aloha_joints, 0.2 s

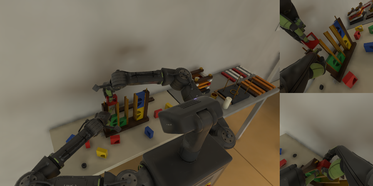R joints 115 0 -91 76 77 -86 78, 518 101 1048, 2 1 -100, 100 0 2, 18, tips 15 30 124, 23 63 125, 7 63 125, -10 43 56, -22 41 51. L joints 88 65 -85 130 60 -49 41, 450 144 922, 21 -15 -97, -79 55 -26, 0, tips 27 -83 87, 27 -143 96, 5 -40 64, -10 -37 59, -21 -38 54. Torso joints 318. Base. Camera -190 346 1736, 64 -40 -66, -49 -87 5
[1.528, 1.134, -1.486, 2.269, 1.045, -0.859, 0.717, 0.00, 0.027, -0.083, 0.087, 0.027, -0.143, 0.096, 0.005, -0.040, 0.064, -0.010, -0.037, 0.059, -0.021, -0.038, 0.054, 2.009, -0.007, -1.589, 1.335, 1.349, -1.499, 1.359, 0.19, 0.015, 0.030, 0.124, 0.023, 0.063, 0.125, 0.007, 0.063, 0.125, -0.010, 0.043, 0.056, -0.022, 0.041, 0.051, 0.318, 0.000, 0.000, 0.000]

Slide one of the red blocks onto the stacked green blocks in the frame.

[1.528, 1.134, -1.486, 2.268, 1.045, -0.859, 0.717, 0.00, 0.027, -0.083, 0.087, 0.027, -0.143, 0.096, 0.005, -0.040, 0.064, -0.010, -0.037, 0.058, -0.021, -0.038, 0.055, 1.989, -0.001, -1.599, 1.358, 1.331, -1.488, 1.379, 0.04, 0.018, 0.055, 0.115, 0.021, 0.048, 0.120, 0.005, 0.052, 0.120, -0.011, 0.044, 0.055, -0.021, 0.041, 0.051, 0.318, 0.000, 0.000, 0.000]
